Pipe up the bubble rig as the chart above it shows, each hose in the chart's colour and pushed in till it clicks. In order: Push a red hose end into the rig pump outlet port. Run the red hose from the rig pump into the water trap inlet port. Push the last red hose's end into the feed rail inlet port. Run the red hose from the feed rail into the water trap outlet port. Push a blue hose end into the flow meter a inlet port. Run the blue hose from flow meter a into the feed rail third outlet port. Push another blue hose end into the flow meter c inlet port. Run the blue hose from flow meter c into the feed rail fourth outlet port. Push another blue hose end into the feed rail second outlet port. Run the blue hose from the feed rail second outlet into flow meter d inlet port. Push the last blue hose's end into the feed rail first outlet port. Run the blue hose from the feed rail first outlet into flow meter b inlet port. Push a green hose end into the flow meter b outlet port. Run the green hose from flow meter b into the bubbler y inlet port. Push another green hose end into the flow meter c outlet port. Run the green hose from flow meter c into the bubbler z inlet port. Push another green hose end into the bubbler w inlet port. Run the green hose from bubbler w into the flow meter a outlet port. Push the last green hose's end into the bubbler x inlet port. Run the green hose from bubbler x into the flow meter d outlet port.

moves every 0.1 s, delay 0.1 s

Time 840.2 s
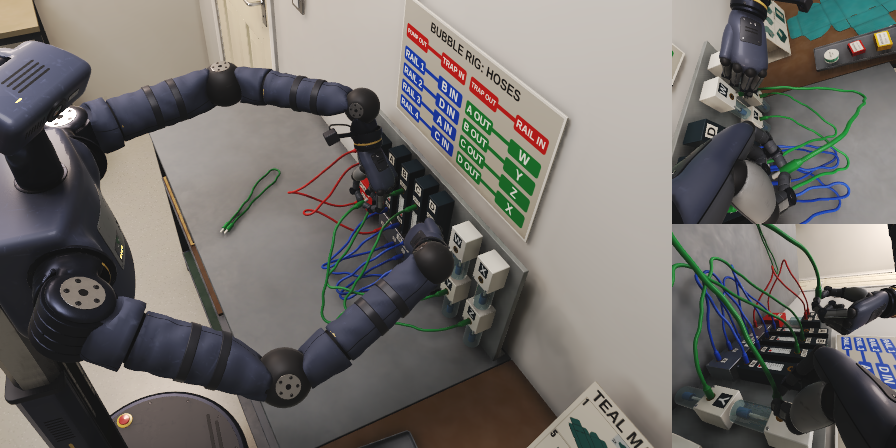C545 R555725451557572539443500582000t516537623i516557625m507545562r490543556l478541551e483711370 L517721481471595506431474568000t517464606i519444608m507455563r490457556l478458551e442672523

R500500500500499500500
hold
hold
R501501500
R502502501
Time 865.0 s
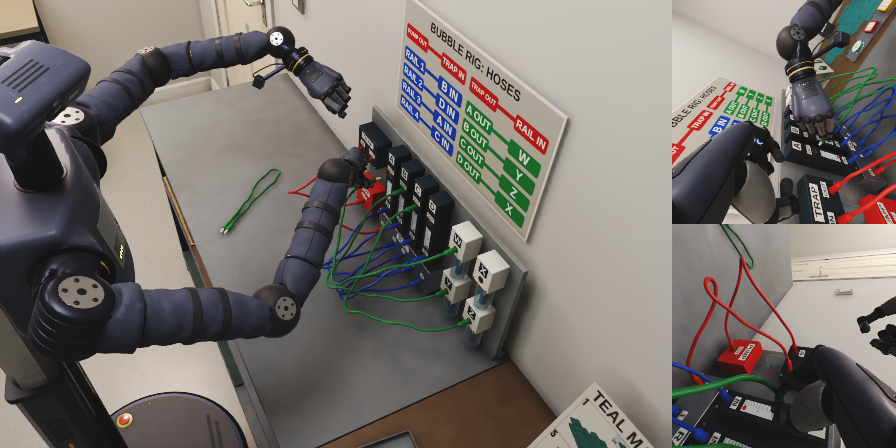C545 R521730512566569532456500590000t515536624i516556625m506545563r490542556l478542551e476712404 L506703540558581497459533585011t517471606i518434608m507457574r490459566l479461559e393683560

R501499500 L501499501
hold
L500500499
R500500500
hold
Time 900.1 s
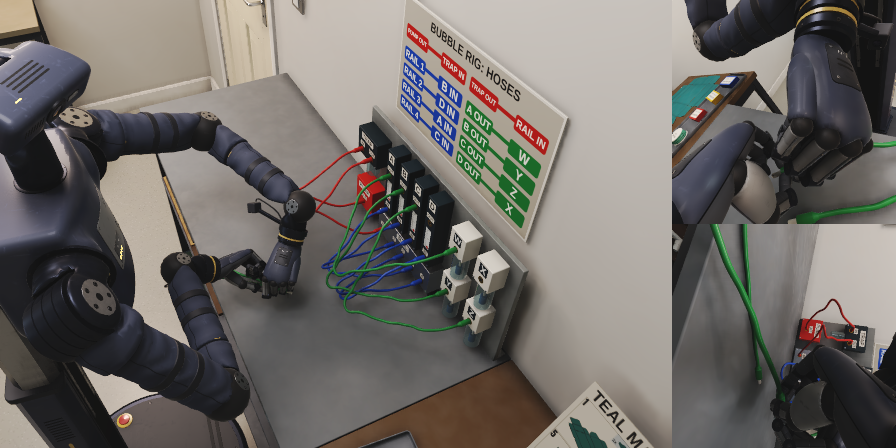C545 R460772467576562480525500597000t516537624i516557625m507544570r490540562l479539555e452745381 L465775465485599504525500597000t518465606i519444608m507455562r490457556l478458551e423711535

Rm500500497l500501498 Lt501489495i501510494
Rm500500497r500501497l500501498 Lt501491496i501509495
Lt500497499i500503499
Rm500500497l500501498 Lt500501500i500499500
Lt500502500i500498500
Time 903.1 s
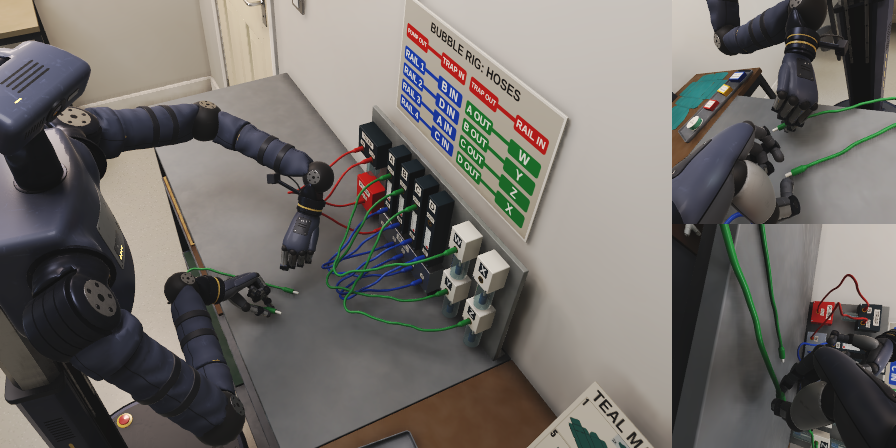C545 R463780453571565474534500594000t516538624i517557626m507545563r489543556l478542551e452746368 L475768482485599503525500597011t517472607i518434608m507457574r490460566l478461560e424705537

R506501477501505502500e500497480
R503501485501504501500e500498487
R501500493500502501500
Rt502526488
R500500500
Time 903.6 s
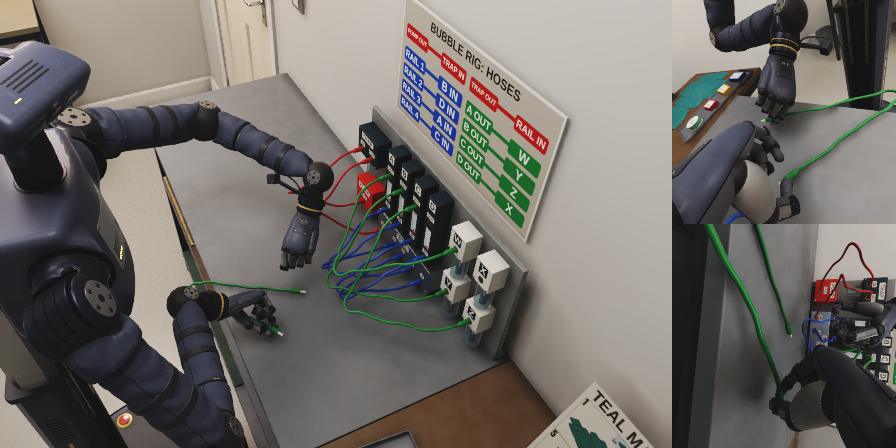C545 R466780442567568470541500591000t519538624i516557625m507545563r489543556l478542551e452744359 L475768481485599504525500597011t517472607i518434608m507457574r490460566l478461560e424705537

hold
L500500499i500501500
L504504497500498500500
L508508494500496499500
L513513490500495498500
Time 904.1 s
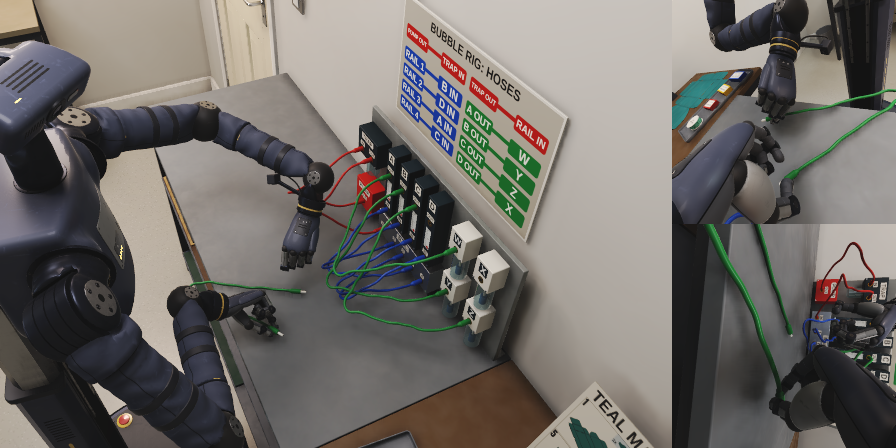C545 R466780442567568470541500591000t518538624i516557625m507545563r489543556l478542551e452744359 L476769481485599503523500597011t517472607i518435608m507457574r490460566l478461560e425706536

L516517487500494497500
Rt501526489 L517518487499494497500
L515515489499494498500
L511511492500496498500
L506507494500497498500
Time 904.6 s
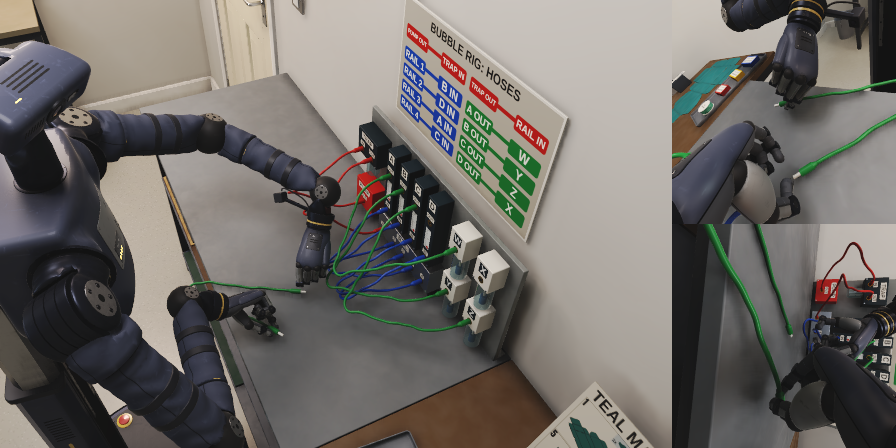C545 R466780442567568470541500591000t518537624i516557625m507545563r489543556l478542551e452744359 L484777475488599501514500599011t517472607i518435608m507457574r490460566l478461560e428710530

L503503497
hold
hold
hold
L496504500t500499499i500502499
Rt500526488 L492510501t500495498i500505498m500500498r500500499l501499498
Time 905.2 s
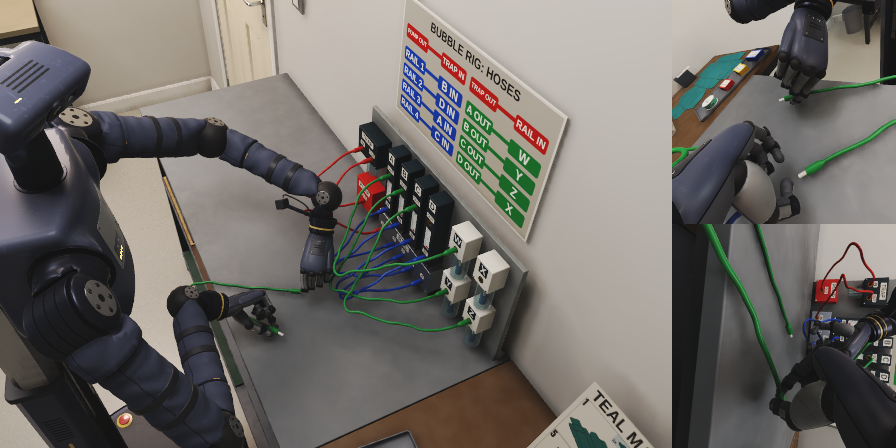C545 R466780442567568470541500591000t518537624i516557625m507545563r489543556l478542551e452744359 L486779474490599501511500599011t517472606i518435608m507457574r490460566l478461560e428712529

L489516502t500498499i500502499m499500500r501500500l501500500
L488520502t500500501i500499501r500500501e494506503
L491520501m500500501l500500501
L496516500
L499511500
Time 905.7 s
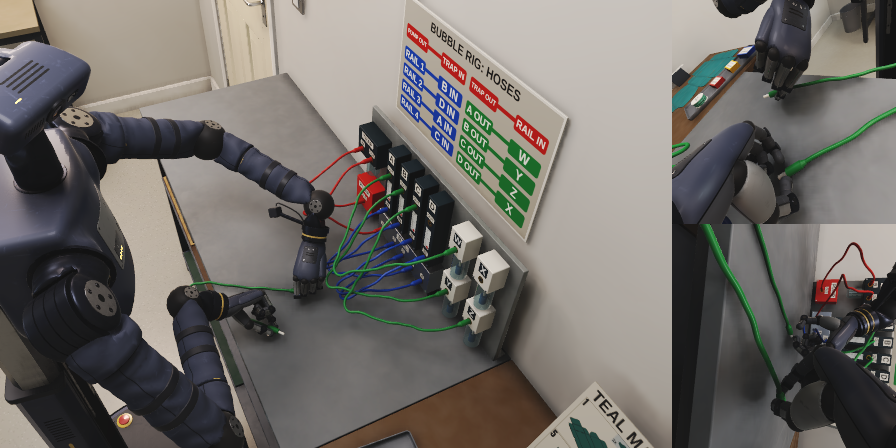C545 R466780442567568470541500591000t516538624i516557625m507545563r489543556l478542551e452744359 L481787474490599501511500599008t517470606i518436608m506457574r490460566l479461560e425715530

L500506500
hold
L500501500
hold
Lt500501500
Lt500496500i500504500
Lt500495500i500505500
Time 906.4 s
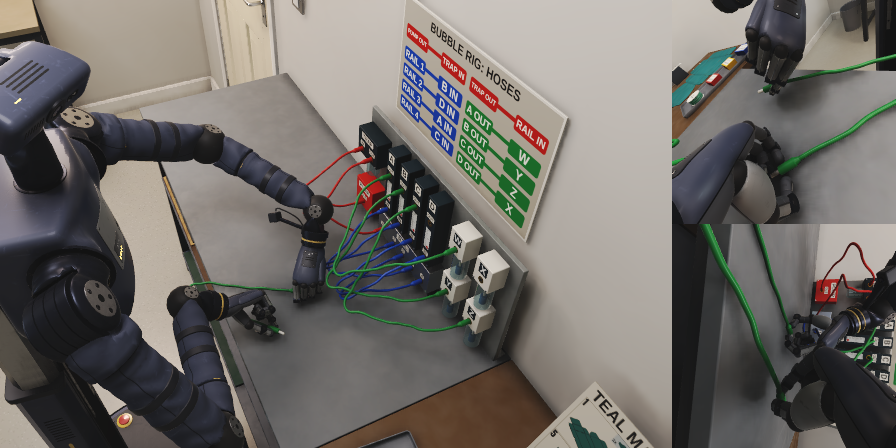C545 R466780442567568470541500591000t515538624i516557625m507545563r489543556l478542551e452744359 L481790474490599501511500599008t518470606i518436608m506457574r490460566l479461560e425716529

Rt504526489
Li501505500
Li501505500
Lt500502500i500501500
Lt500499498i500501498m500500499r500500498l500500499
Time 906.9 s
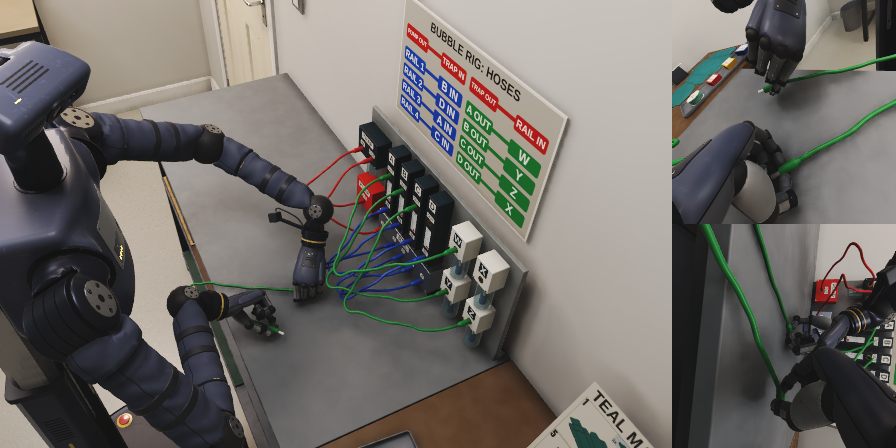C545 R466780442567568470541500591000t516537624i516557625m507545563r489543556l478542551e452744359 L481790474490599501511500599001t518466606i519442608m506457574r490460566l479461560e425716529

Lt501496497i501503497m500500497r500500497l501500497
Lr500500497
Lt500495499i500505499m500500497r500500497l501499497
Lt500496499m500500497r500500497
Lm500500497r500500497l500500498
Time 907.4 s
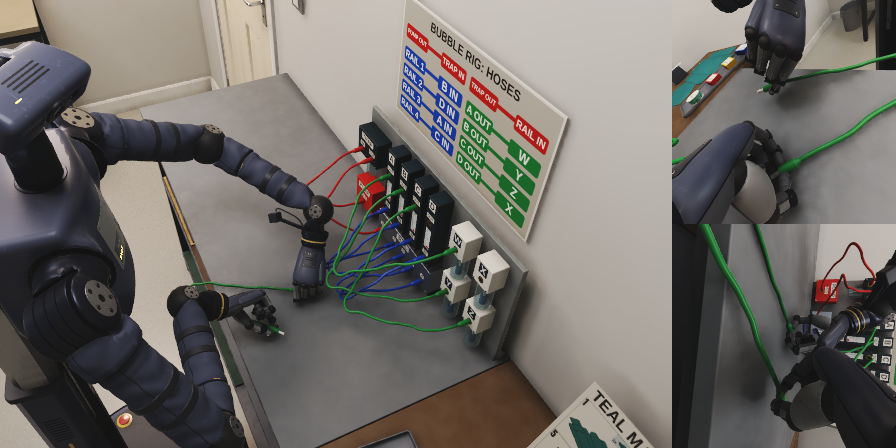C545 R466780442567568470541500591000t516537624i516557625m507545563r489543556l478542551e452744359 L481790474490599501511500599000t518465605i519443607m506457571r490460563l479461557e425716529

Lt501495498i501505498m500500497r500500497l500500498
Lt501494498m500500497l500500498
L500499500m500500497r500499497l500499498
L500494500
L500487500m500499498r500499498l500499498
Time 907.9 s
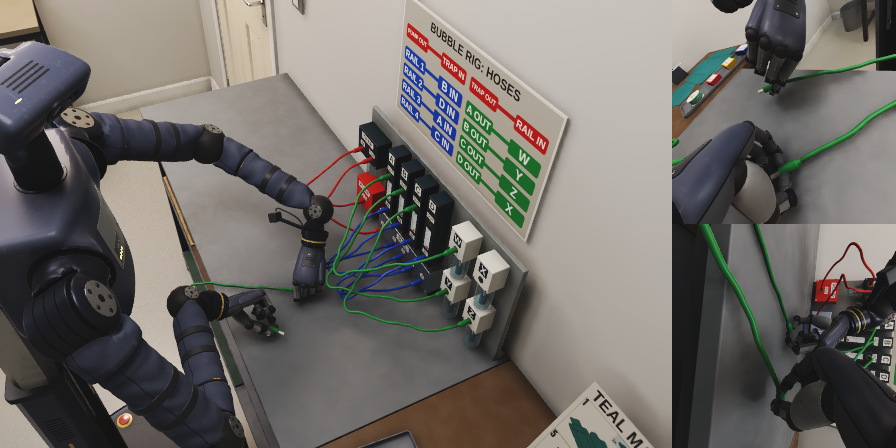C545 R466780442567568470541500591000t516537624i516557625m507545563r489543556l478542551e452744359 L481790474490599501511500599000t518465606i519443607m507457566r490459559l478460553e425716529

L500482500
L500482500
L500489500m500499499r500499499l500499499
hold
hold
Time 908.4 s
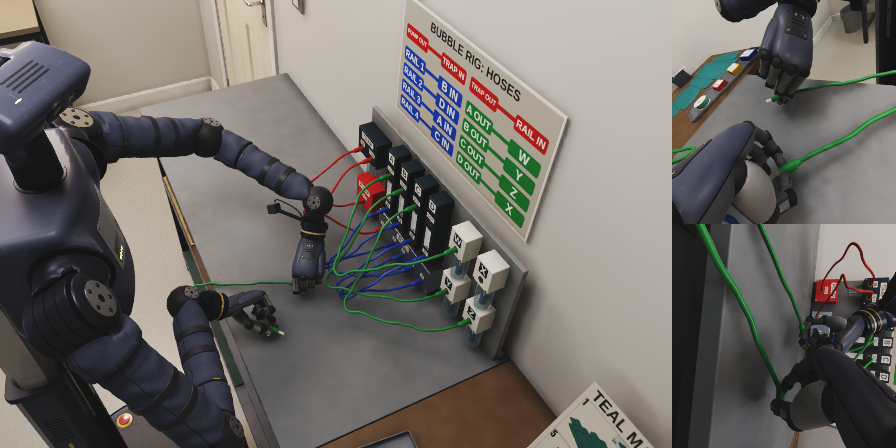C545 R466780442567568470541500591000t516537624i516557625m507545563r489543556l478542551e452744359 L481783474490599501511500599001t518465606i519443607m507455564r490458557l478459551e425713532

hold
R503494498500498500500 L500493499500498500500t501491495i502509495l501500501
R507487496500496500500 L499484498500497500500t502486492i503513492
R512479494500494500500 L499474498500495500500t502485492i503514492
R516472492500492500500 L498466497500494500500r499499500e497483513
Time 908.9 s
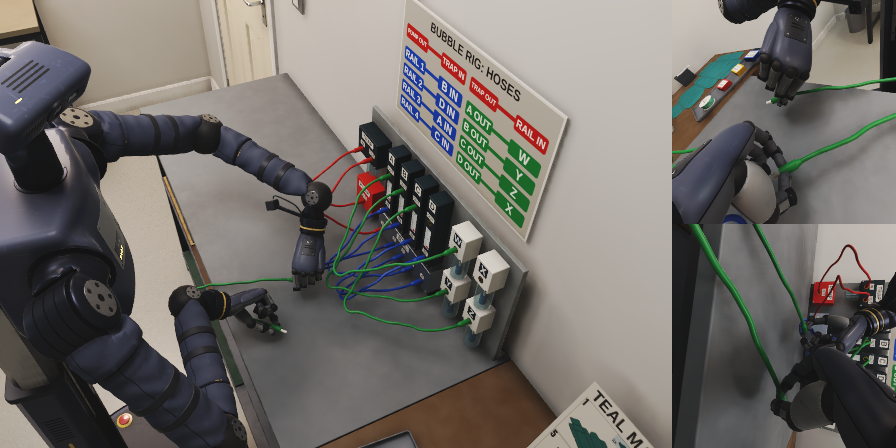C545 R468777441568568473537500593000t516537624i516557625m507545563r489543556l478542551e454743357 L480778474490599501508500600000t518464605i519444607m507455563r490458556l478458551e424712533

R519467491500491500500 L498460496500493501500e496479515
R521464490500490500500 L498456495500492501500i503514492l500500499e497479514
R521463489500489500500 L498455496500491500500e496481513
R521463489500489500500 L498455496500491500500e496480512
R521464489500489500500 L498455496500492500500e497480510
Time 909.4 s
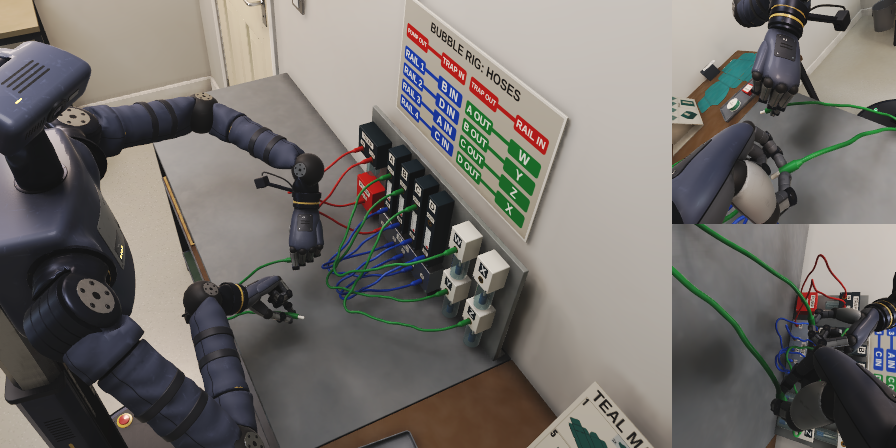C545 R480756436572568487518500598000t516537624i516557625m507545563r489543556l478542551e466726342 L479754472490599499491500600000t518464606i519444608m507455563r489457556l478458551e422700542

R523464489500489500500 L500455496500491501500e500479507
R526465489500489500500 L507456495501490501500
R528468490500489500500 L514459493502488501500
R531472490500489501500 L523466492503486502500
R535476491500490501500 L531474492504485503500
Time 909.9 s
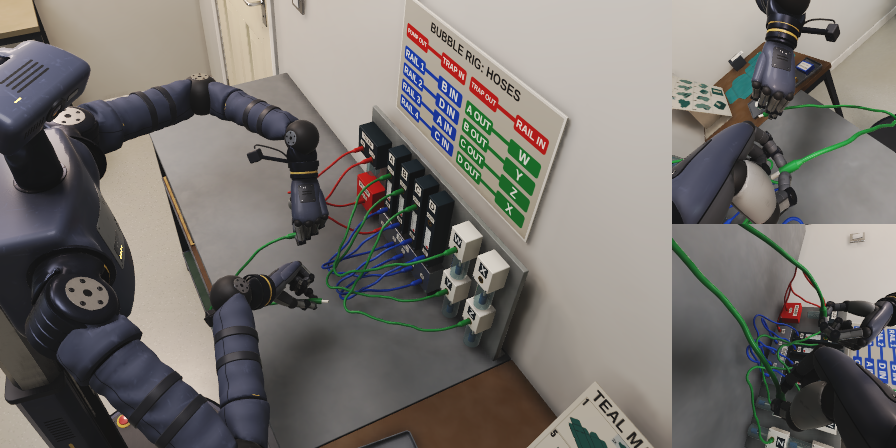C545 R492740432573568500499501600000t516537624i516557625m507545563r489543556l478542551e470709330 L483733469489599500474498596000t518464606i519444608m507455563r489457556l478458551e423691543

R538479491501490500500 L538483492505486503500
R539483492501490500500 L541489492506486504500e528482473
R541487492500491500500 L543492492506486504500e528483469
R542491493500491501500 L543492492505486504500e525485467
R543493494500491501500 L543493492505486504500
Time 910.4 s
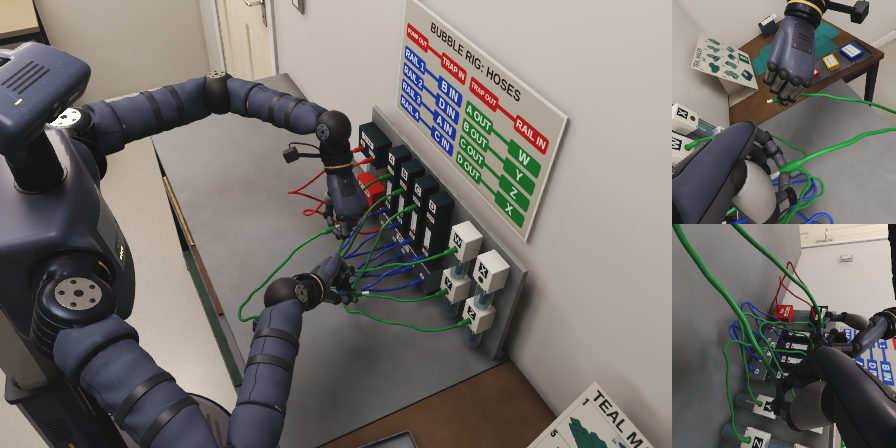C545 R515730428571568515479500598000t516537624i516557625m507545563r489543556l478542551e469691320 L506725465480598505448485584000t518464606i519444608m507455563r489457556l478458551e440680527

R543494495500492500500 L542493493505486504500
R542495495500492500500 L538495494504487504500
R542495494500491500500 L534495495504489503500
R542494495500491500500 L525497496503492502500
R542494496500492500500 L516497497502495501500
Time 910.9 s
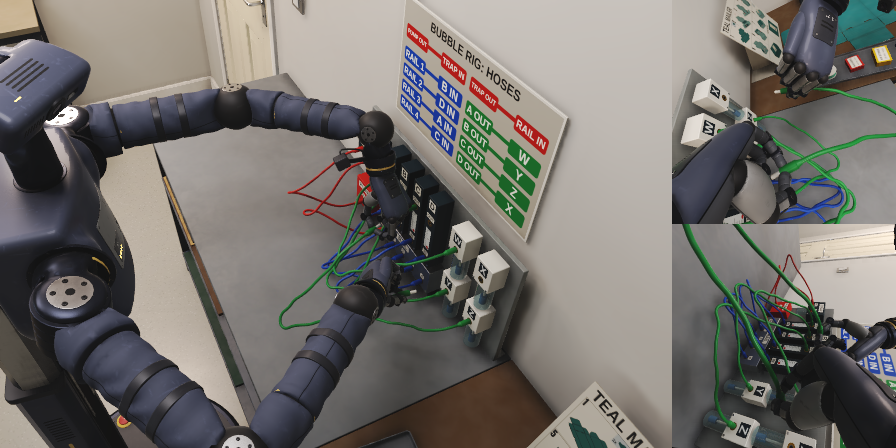C545 R539727425568568526465500594000t516537624i516557625m507545563r489543556l478542551e474685325 L525722461471595507433475569000t518464606i519444608m507455563r489457556l478458551e451675505

R542496499500493500500 L507498499501497500500
R541498503500494499500
R537500508500496499500
R531501510500498500500
R522501509
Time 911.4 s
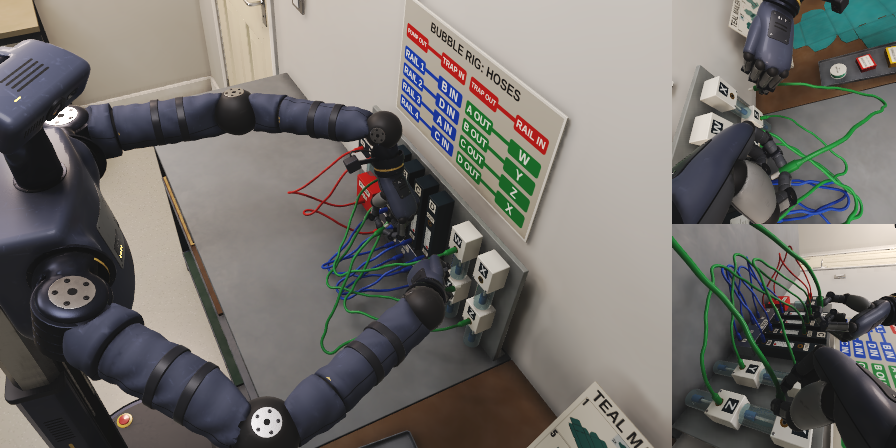C545 R559726428565568532456500590000t516537624i516557625m507545563r489543556l478542551e482690340 L527721461471595507431474567000t518464606i519444608m507455563r489457556l478458551e451674502

R514501506 L500500500
R507500503
hold
L499500500
hold
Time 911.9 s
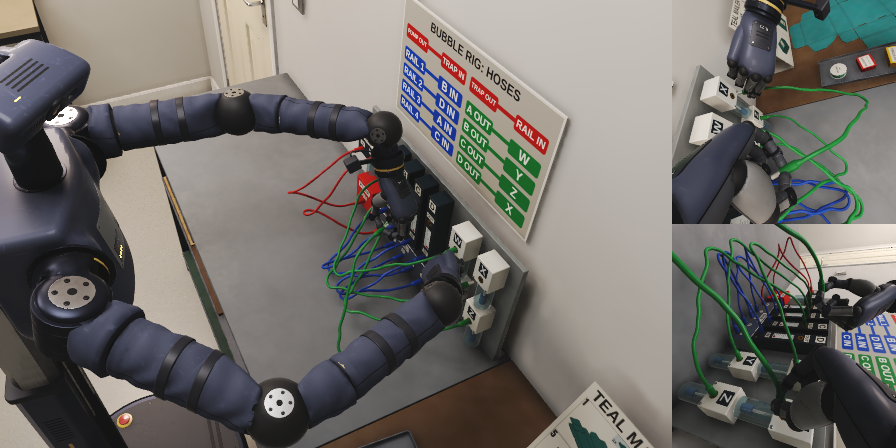C545 R563727430566568532456500590000t516537624i516557625m507545563r489543556l478542551e483691344 L527721461471595507431474567000t518464606i519444608m507455563r489457556l478458551e452674501

hold
R503501501e502496502
R506502503e503497506
R507501504
R506501504
R505500503
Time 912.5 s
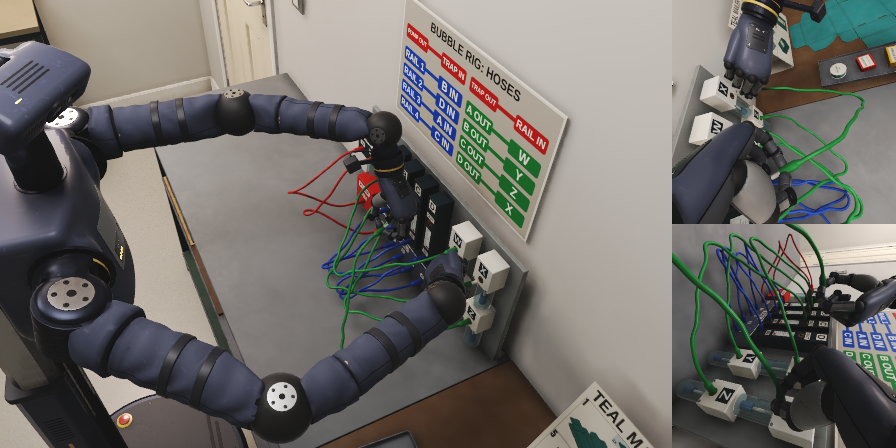C545 R565727431566568532456500590000t516537624i516557625m507545563r489543556l478542551e484690347 L527721461471595507431474567000t518464606i519444608m507455563r489457556l478458551e451675502

R504500502
R503499502
R503499502
R502499501
R501500501
